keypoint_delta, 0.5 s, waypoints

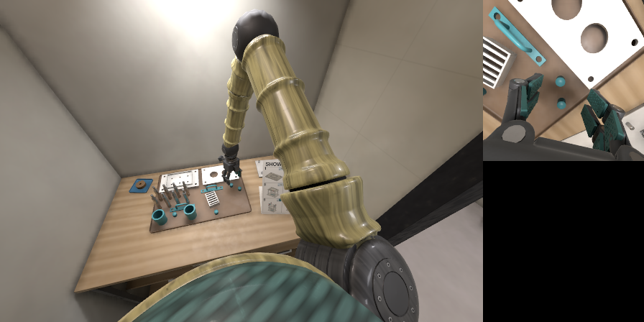R -56 740 641, 0 100 1, 73 -1 69, 77. Base. Head -36 43. Camera 828, 0 69 73, 100 0 0

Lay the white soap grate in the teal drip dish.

R393502405484501521518501473 B500500500 E501500
